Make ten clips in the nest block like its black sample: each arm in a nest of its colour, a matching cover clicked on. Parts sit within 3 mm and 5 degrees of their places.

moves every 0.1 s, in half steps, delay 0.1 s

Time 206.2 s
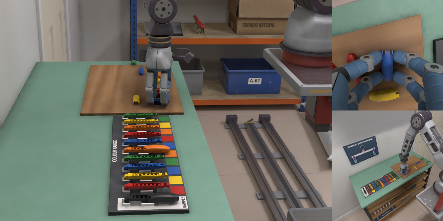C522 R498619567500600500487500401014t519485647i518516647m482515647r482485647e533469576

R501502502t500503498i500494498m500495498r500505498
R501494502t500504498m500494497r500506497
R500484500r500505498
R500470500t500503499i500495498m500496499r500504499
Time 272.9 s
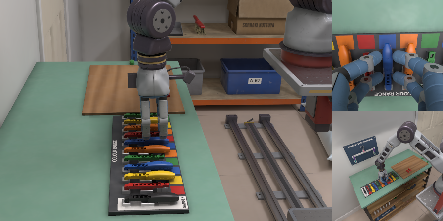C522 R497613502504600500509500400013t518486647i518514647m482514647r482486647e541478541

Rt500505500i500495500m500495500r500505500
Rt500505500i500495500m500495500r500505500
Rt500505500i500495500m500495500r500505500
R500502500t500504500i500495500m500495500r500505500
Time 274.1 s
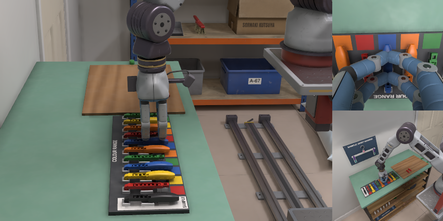C522 R497615502504600500509500400000t519496645i518506645m482505645r482495645e540479541

R502512504i500449450r500550451
R501486502m500451451
R501482502
hold
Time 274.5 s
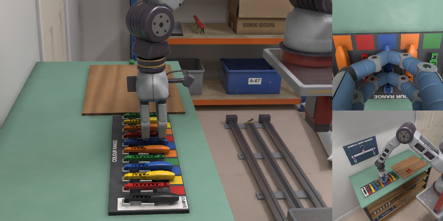C522 R497614502504600501509500400000t518497644i518506645m482504645r482496645e541479541

R500498500
hold
R500498500
hold
R500494504500504500500t500533474i500453457m500455458r500546457
R497486513500508500500t500515489i500472481m500474481r500527481
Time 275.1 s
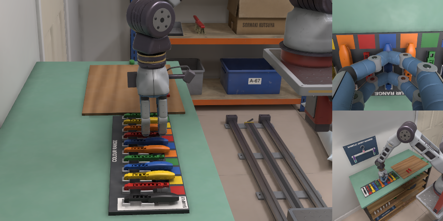C522 R497612502504600500509500400000t518497644i518506645m482504645r482496645e541477541

R496480531499516498500t500492500i500502499m500504499r500496499
R491482554499522498500t500483502i500515502m500516502r500484502
R487488581501528497500t500485502i500516503m500516502r500484502
R485494599501530497500m500511502r500488502
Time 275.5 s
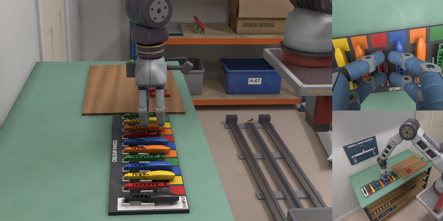C522 R496609510505600499497500400011t518485645i518512646m482513645r482487645e542474546

R483496609501530497500t500498501i500504501r500496501
R483498614499528498500i500501500
R481500615499528498500m500499500
R483500614501528497500t500501500i500499500r500501500
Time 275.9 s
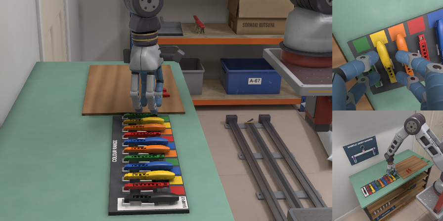C522 R492608532506600498476499403024t518480647i518520647m482520646r482480647e539470558

R482502612500530496500
R482500612501530497500t500501500r500501500
R483500614499528498500
R483500614499528498500t500501500i500499499m500499500r500501500
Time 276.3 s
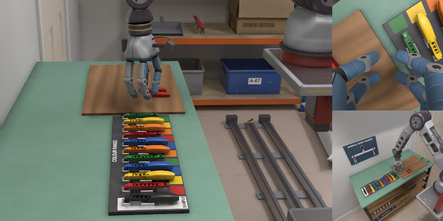C522 R489608555508600496456500410022t518481647i518519647m482519646r482481647e535468571

R483502614499530498500
R482500612501530497500
R483500614501528497500
R483500614499528498500
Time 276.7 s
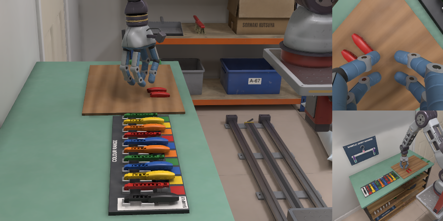C522 R485608578508599493439500421020t518482647i518518646m482518646r482482647e533467586

R483500614499528498500
R480500613499530498500
R480502613499530498500
R483500614499528498500
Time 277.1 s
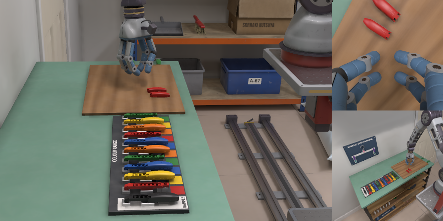C522 R481608601508599490424500435020t518482647i518518646m482518646r482482647e531469600

R483500614499528498500
R483500614499530498500
R482500612499530498500
R482500612500528500500
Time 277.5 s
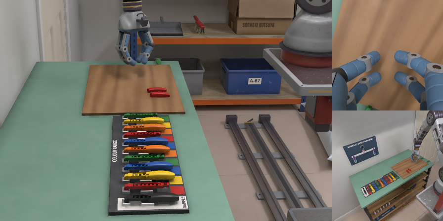C522 R478608624507599487412500452020t518482647i518518646m482518646r482482647e530472614

R485502613498528501500
R485504613497528499500
R484510606497530499500
R485516595499530498500
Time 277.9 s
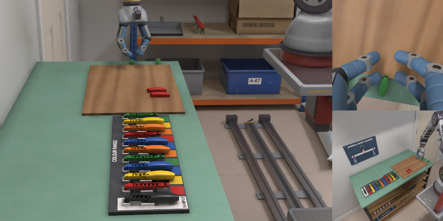C522 R474609647505599484404500470020t518482647i518518646m482518646r482482647e530477627

R489520577500526500500
R492522555500520500500
R496516531500512500500
R497508513500506500500
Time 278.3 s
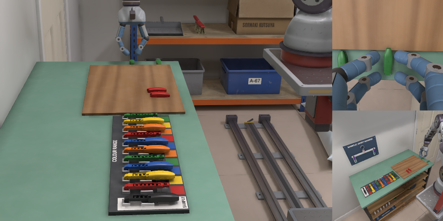C522 R472613662503598483401500487020t518482647i518518646m482518646r482482647e529484637

hold
hold
hold
R499514498505502502500
R499526498510502502500
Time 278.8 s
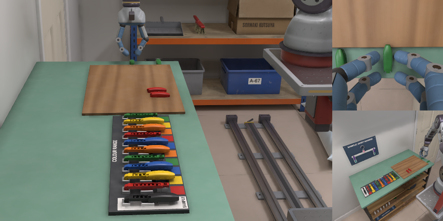C522 R472613662502598483401500488020t518482647i518518646m482518646r482482647e529485639

R499530498510502502500
R500524500
R500518500
R500514500
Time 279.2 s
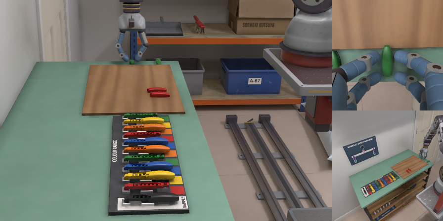C522 R472619662501599488401500490020t518482647i518518646m482518646r482482647e527487638

R500508500
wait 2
R500502500t500502500i500499500m500499500r500502500
R500504500t500505500i500496500m500496500r500505500
Rt500505500r500505500
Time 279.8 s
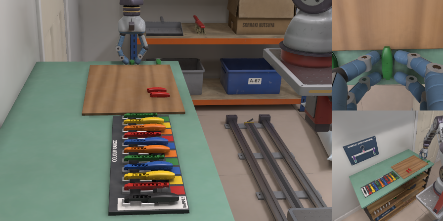C522 R472620662501599488401500490020t518482647i518518646m482518646r482482647e527488638

Rt500505500i500496500m500496500r500505500
Rt500501500i500499500m500500501r500501500
R500502500t500504498i500494498m500495498r500505498
R500494500t500505498m500494498r500506498
R500484500t500505498
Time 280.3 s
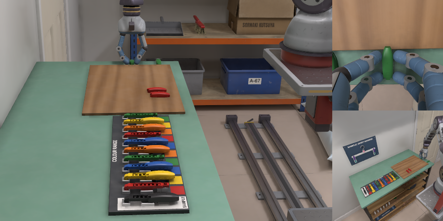C522 R472620662501599488401500490015t518485647i518516647m482515647r482485647e527488638

R500470500i500494498m500495498
R500466500r500505498
R500474500
hold
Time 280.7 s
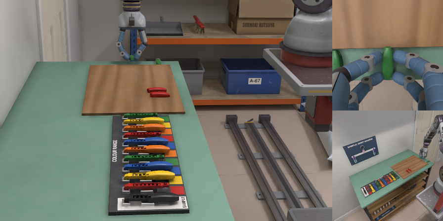C522 R472616662501599488401500490014t518486647i518516647m482515646r482486646e528485637

hold
hold
R500484487500494500500
R503470470502488499500
R510468439502480499500
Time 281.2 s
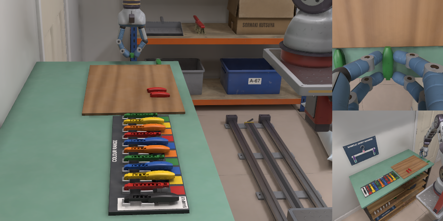C522 R472614661501599488401500489014t518486647i518516647m482515646r482486646e529484636

R514480412502476499500
R515488392503474501500
R515494387503472501500
R517500386503472501500
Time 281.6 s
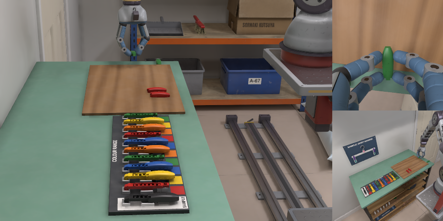C522 R474609645503599490404500473014t518486647i518516647m482515646r482486646e531476626

R517500386500472500500
R518500384500472500500
R519500385503472501500
R517500386503472501500
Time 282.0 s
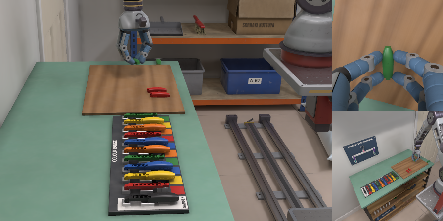C522 R478608622504600492411500455014t518486647i518516647m482515646r482486646e531471613

R517500386501472502500
R517500386501474502500
R519498385501474502500
R516500385501472502500
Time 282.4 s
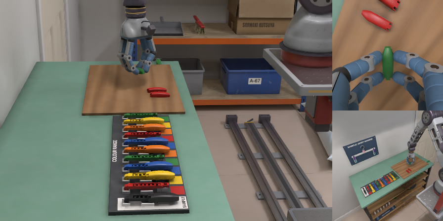C522 R481608599504600495421500438014t518486647i518516647m482515646r482486646e532467599

R517500386501472502500
R517500386501472502500
R517500386501472502500
R517500386501472502500
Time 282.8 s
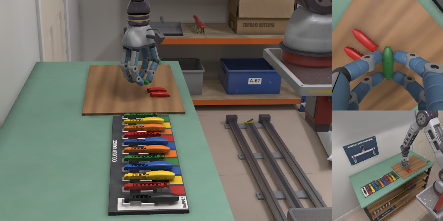C522 R485608576503600497435500424014t518486647i518516647m482515646r482486646e534466584

R517500386501472502500
R517500386501472502500
R517500386499474503500
R517500386499474503500
